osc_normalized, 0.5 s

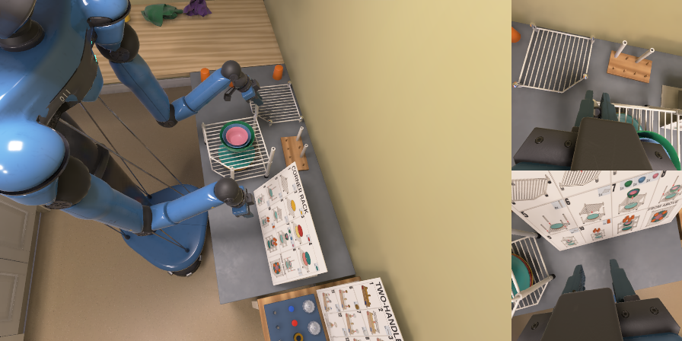R 488 -109 1021, 34 6 -94, 18 -98 0, 44. L 499 374 1067, 53 15 -84, 26 -97 -1, 14. Base. Camera 465 -427 1997, 4 44 -90, 100 6 7

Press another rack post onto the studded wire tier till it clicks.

[0.000, 0.000, 0.000, 0.000, 0.000, 0.000, 0.07, -0.001, -0.002, 0.002, 0.000, 0.000, 0.000, 1.00, 0.000, 0.000, 0.000]
